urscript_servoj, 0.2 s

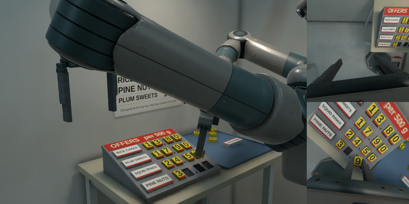R joints 111 15 -111 129 -95 73 84, 465 -27 107, 23 -4 -97, 46 -88 15, 29. L joints 145 60 -125 105 118 -98 38, 500 418 335, 0 0 -100, 0 -100 0, 128. Torso joints 624. Base. Camera -121 850 510, 67 -72 -20, -73 -68 -2
servoj([1.9460, 0.2630, -1.9342, 2.2452, -1.6544, 1.2719, 1.4684]) # right
rq_move(197) # right
servoj([2.5389, 1.0547, -2.1843, 1.8309, 2.0529, -1.7168, 0.6696]) # left
rq_move(0) # left
set_torso([0.624])
set_base([0.000, 0.000, 0.0000])

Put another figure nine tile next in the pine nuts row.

servoj([1.8901, 0.1202, -1.9110, 2.1950, -1.7278, 1.3225, 2.0859]) # right
rq_move(209) # right
